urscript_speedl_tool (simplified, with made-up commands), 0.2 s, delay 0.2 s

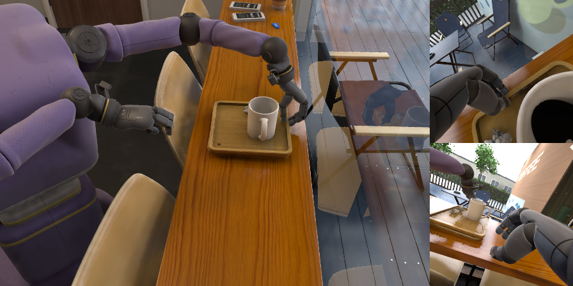R -131 585 691, 47 85 25, 87 -41 -26, 27, tips 17 19 105, 26 61 106, 7 61 106. L 209 667 831, -23 96 -17, -97 -21 12, 5, tips 17 -29 105, 26 -50 107, 7 -50 107. Camera 703, 0 67 74, 100 0 0

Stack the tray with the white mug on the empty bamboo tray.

right: speedl(in_tool([0.000, 0.000, 0.000, 0.00, 0.00, 0.00]), a=5)
right: rq_move(172)
right: set_thumb([0.000, 0.000, 0.000])
right: set_index([0.000, 0.000, 0.000])
right: set_middle([0.000, 0.000, 0.000])
left: speedl(in_tool([0.014, 0.021, -0.085, 0.00, 0.00, 0.00]), a=5)
left: rq_move(170)
left: set_thumb([0.000, 0.041, 0.000])
left: set_index([0.000, -0.040, -0.004])
left: set_middle([0.000, -0.040, -0.004])
